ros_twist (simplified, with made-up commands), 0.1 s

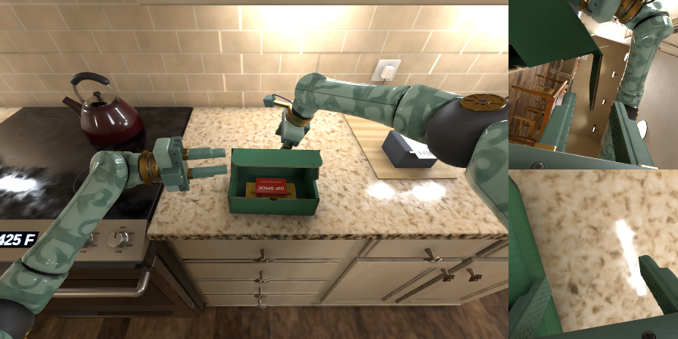R 653 -75 86, 24 29 -93, 97 -9 22, 90. L 464 72 192, 15 -99 -3, 9 -1 100, 35. Base. Head 0 46. Camera 130 1 512, 70 0 -72, 0 -100 0

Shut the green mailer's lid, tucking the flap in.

right_twist: {linear: {x: 0.000, y: 0.000, z: 0.000}, angular: {x: 0.00, y: 0.00, z: 0.00}}
right_gripper: {position: 0.090}
left_twist: {linear: {x: 0.012, y: 0.022, z: 0.095}, angular: {x: 0.59, y: -0.52, z: -0.75}}
left_gripper: {position: 0.038}
cmd_vel: {linear: {x: 0.000, y: 0.000}, angular: {z: 0.00}}
head: {pan: 0.00, tilt: 0.00}
